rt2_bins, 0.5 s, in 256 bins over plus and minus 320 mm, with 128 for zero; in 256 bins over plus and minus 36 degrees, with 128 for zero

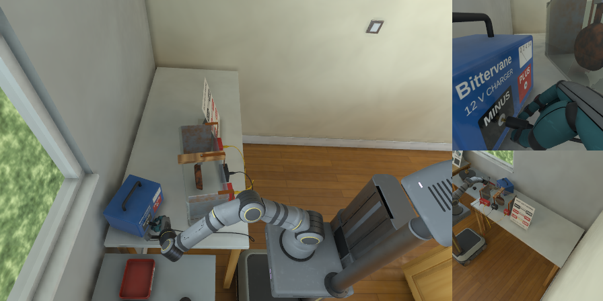R 658 -66 861, 69 -23 -69, -31 -95 0, 5, tips 12 26 105, 15 52 106, 6 37 55. Base. Camera 429 407 1906, -5 -65 -76, -100 1 7

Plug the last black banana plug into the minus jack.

0 128 128 128 128 128 128 223 128 127 128 127 129 128 128 128 130 128 128 128
